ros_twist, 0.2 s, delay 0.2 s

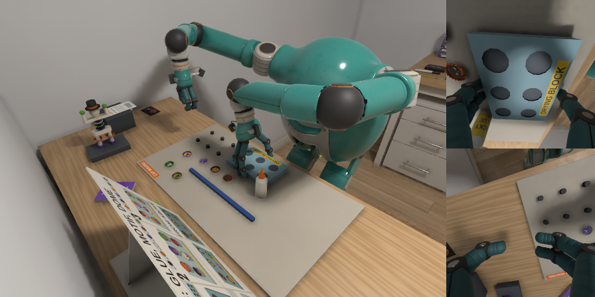R 424 -322 118, -1 0 -100, 24 97 0, 41, tips 0 -30 129, 12 29 131, -12 29 131. L 399 8 27, 0 31 -95, -100 0 0, 115, tips 0 67 146, 12 -65 147, -12 -65 147. Base. Camera 880 443 557, -51 -63 -59, -75 66 -5

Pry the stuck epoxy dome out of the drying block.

right_twist: {linear: {x: 0.000, y: 0.000, z: 0.000}, angular: {x: 0.00, y: 0.00, z: 0.00}}
right_gripper: {position: 0.042}
right_thumb: {thumb_x: 0.000, thumb_y: 0.000, thumb_z: 0.000}
right_index: {index_x: 0.000, index_y: 0.000, index_z: 0.000}
right_middle: {middle_x: 0.000, middle_y: 0.000, middle_z: 0.000}
left_twist: {linear: {x: 0.000, y: 0.000, z: 0.000}, angular: {x: 0.00, y: 0.00, z: 0.00}}
left_gripper: {position: 0.126}
left_thumb: {thumb_x: 0.000, thumb_y: 0.000, thumb_z: 0.000}
left_index: {index_x: 0.000, index_y: 0.000, index_z: 0.000}
left_middle: {middle_x: 0.000, middle_y: 0.000, middle_z: 0.000}
cmd_vel: {linear: {x: 0.000, y: 0.000}, angular: {z: 0.00}}
